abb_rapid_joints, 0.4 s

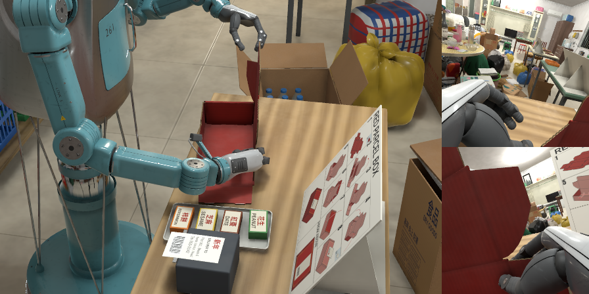R joints 14 11 -7 75 95 -44 -25, 515 -101 45, 8 91 -40, 98 0 20, 0, tips 21 39 122, 21 55 126, 1 51 125. L joints -1 35 -2 134 38 -54 68, 450 189 204, 29 -76 -57, -93 -36 0, 28, tips 15 -26 124, 21 -69 126, 4 -68 125. Torso joints 328. Base. Camera 711 -1530 1020, -16 82 -55, 98 19 0
T_ROB_R: MoveAbsJ [14.2,11.2,-6.7,74.6,94.8,-44.2,-24.9], vmax, fine, tool0;
T_ROB_R: g_MoveTo 0.0;
T_ROB_R: Set_thumb [21.0,39.1,122.4];
T_ROB_R: Set_index [21.1,55.4,125.8];
T_ROB_R: Set_middle [1.5,51.4,125.0];
T_ROB_L: MoveAbsJ [-1.2,34.6,-1.7,133.5,37.9,-54.4,68.1], vmax, fine, tool0;
T_ROB_L: g_MoveTo 27.9;
T_ROB_L: Set_thumb [15.0,-25.6,123.9];
T_ROB_L: Set_index [20.7,-68.5,125.5];
T_ROB_L: Set_middle [4.1,-68.3,125.4];
Set_torso [327.9];
Set_base [0.0,0.0,0.0];

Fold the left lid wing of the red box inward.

T_ROB_R: MoveAbsJ [14.2,11.2,-6.7,74.6,94.8,-44.1,-24.9], vmax, fine, tool0;
T_ROB_R: g_MoveTo 35.4;
T_ROB_R: Set_thumb [15.8,17.8,123.4];
T_ROB_R: Set_index [21.1,72.7,124.8];
T_ROB_R: Set_middle [2.5,72.1,124.1];
T_ROB_L: g_MoveTo 28.1;
T_ROB_L: Set_thumb [14.8,-25.3,123.9];
T_ROB_L: Set_index [20.7,-68.7,125.3];
T_ROB_L: Set_middle [4.2,-68.6,125.5];
